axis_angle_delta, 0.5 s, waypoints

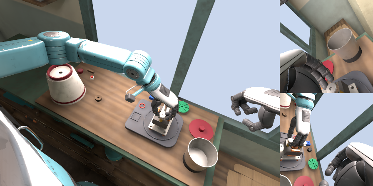R 526 -320 295, 0 0 -100, 55 84 0, 5, tips 18 33 106, 18 61 108, 6 43 74. L 495 -121 151, 1 -3 -100, -44 90 -3, 21, tips 17 -28 124, 24 -67 126, 6 -61 125. Base. Camera 165 -236 657, 53 37 -76, 63 -78 7

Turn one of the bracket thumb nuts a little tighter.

right position: 0.0 0.0 0.0; gripper: 0.5; thumb: 0.0 0.0 0.0; index: 0.0 -0.1 -0.1; middle: 0.0 0.0 0.0
left position: 0.1 -0.1 0.0; rotation: -0.03 -0.08 1.00 8.5; gripper: 2.5; thumb: -0.1 0.0 0.0; index: 0.0 -0.1 0.0; middle: 0.0 -0.5 0.0
base: 0.0 0.0 0.0
